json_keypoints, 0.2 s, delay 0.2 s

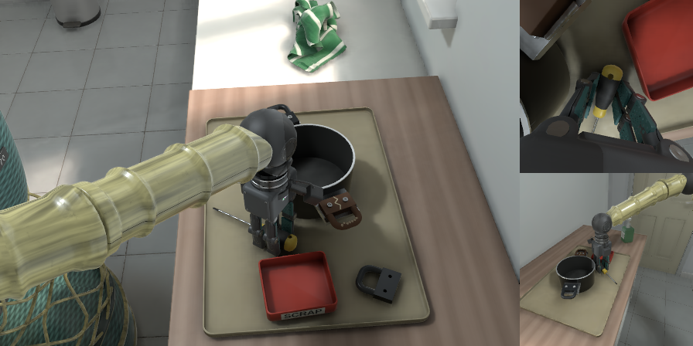R 741 -86 23, 1 0 -100, -43 -90 0, 33. Camera 845 -688 836, -13 67 -73, 99 14 -5
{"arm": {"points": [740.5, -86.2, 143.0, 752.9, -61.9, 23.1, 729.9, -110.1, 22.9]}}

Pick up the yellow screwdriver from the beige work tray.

{"arm": {"points": [741.8, -85.1, 146.6, 746.9, -76.4, 26.6, 738.4, -94.5, 26.6]}}
